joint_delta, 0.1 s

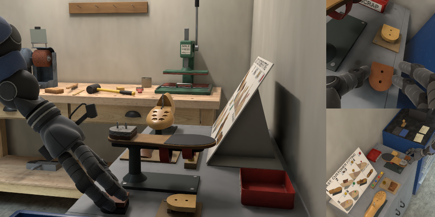R joints 136 36 -128 126 -66 -19 -103, 795 -227 35, 68 -13 -72, 3 -98 21, 46, tips 0 -30 176, 15 43 178, -15 32 179. Torso joints 444. Base. Camera 867 -844 316, 3 98 -19, 100 -3 1

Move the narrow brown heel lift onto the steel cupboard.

R495500499499502496499485t500512496i500499500m500481495 B500500500
